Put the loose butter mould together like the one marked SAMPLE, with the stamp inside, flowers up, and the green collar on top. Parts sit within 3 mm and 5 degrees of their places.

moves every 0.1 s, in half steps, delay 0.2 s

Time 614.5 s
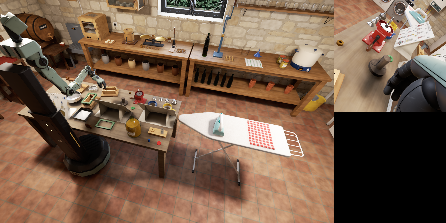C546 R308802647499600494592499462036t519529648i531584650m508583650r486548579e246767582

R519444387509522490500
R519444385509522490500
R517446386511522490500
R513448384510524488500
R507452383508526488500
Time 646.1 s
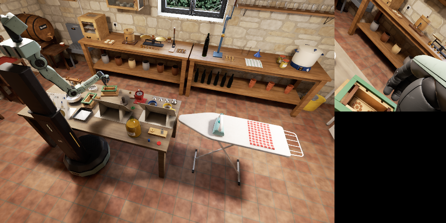C546 R314807676500600510495490599034t519529649i531583650m508583650r487549580e259765582

done
